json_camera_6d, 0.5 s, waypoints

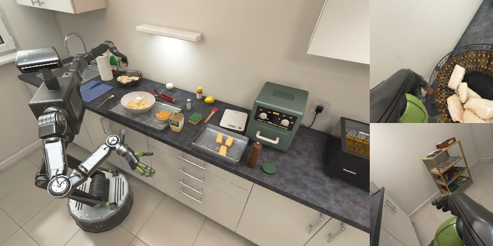R -168 201 1017, 89 23 40, 18 62 -76, 96, tips 15 -12 123, 21 106 124, 4 106 126, -13 107 121, -27 101 104. L -571 -530 1853, -11 79 60, -83 27 -50, 29, tips 15 -16 124, 15 -77 125, 6 -43 74, -10 -41 66, -21 -39 59. Base. Camera 911, 1 -77 -63
{"right": {"position": [-0.168, 0.201, 1.017], "rotation": [0.428, -0.746, -0.510, 0.179, 0.623, -0.761], "gripper": 0.096, "thumb": [0.015, -0.012, 0.123], "index": [0.021, 0.106, 0.124], "middle": [0.004, 0.106, 0.126], "ring": [-0.013, 0.107, 0.121], "little": [-0.027, 0.101, 0.104]}, "left": {"position": [-0.571, -0.530, 1.853], "rotation": [0.554, 0.548, -0.626, -0.825, 0.266, -0.498], "gripper": 0.029, "thumb": [0.015, -0.016, 0.124], "index": [0.015, -0.077, 0.125], "middle": [0.006, -0.043, 0.074], "ring": [-0.010, -0.041, 0.066], "little": [-0.021, -0.039, 0.059]}, "base": [0.000, 0.000, 0.000]}

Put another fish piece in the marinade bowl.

{"right": {"position": [-0.169, 0.202, 1.017], "rotation": [0.427, -0.746, -0.510, 0.179, 0.623, -0.761], "gripper": 0.096, "thumb": [0.015, -0.013, 0.123], "index": [0.021, 0.106, 0.124], "middle": [0.004, 0.106, 0.125], "ring": [-0.013, 0.106, 0.122], "little": [-0.028, 0.104, 0.102]}, "left": {"position": [-0.503, -0.482, 1.868], "rotation": [0.859, 0.459, -0.226, -0.502, 0.669, -0.548], "gripper": 0.026, "thumb": [0.015, -0.018, 0.125], "index": [0.015, -0.075, 0.126], "middle": [0.006, -0.043, 0.074], "ring": [-0.010, -0.040, 0.066], "little": [-0.021, -0.039, 0.060]}, "base": [0.000, 0.000, 0.000]}
